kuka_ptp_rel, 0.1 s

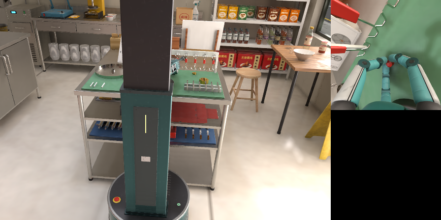R joints 17 14 72 76 -27 101, 640 -80 834, 64 10 -77, -76 -12 -64, 9, tips 0 -5 151, 14 8 152, -15 9 151. Torso joints 705. Base. Camera -1229 -133 1558, 87 4 -49, 6 -100 4

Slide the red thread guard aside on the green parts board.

PTP_REL {A1 2.12, A2 -1.13, A3 1.72, A4 -0.14, A5 -2.19, A6 0.04}
GRIP(0.0)
